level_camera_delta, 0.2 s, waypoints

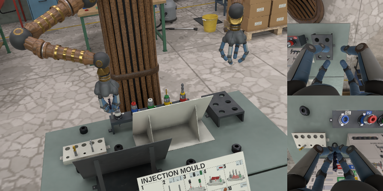R -257 841 1243, 0 100 0, 85 -1 -52, 6, tips 0 -13 177, 13 0 178, 0 13 177, -13 0 178. L 453 756 1535, 0 100 0, 53 0 85, 58, tips 0 39 179, 39 0 179, 0 -38 179, -39 0 178. Base. Camera 1884, -5 53 85, 100 10 0

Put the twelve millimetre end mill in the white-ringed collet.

R545489532501500500494t500512493i481500489m500482489r519500488 L500500500500500500499t500500499i500500500m500500500r501500500
